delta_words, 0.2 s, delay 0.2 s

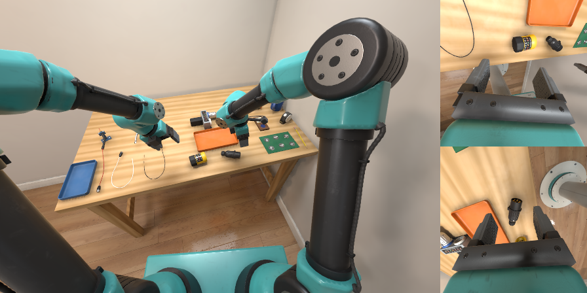R 102 551 528, 21 98 2, 13 -1 -99, 68. L -219 503 460, 33 92 22, 92 -36 13, 82. Camera 698, 0 76 65, 100 0 0

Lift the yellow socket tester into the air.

R left 33 down 31 away 9 cw 20 tipright 6 L right 19 down 39 away 3 tipnear 15 ccw 34 tipright 13
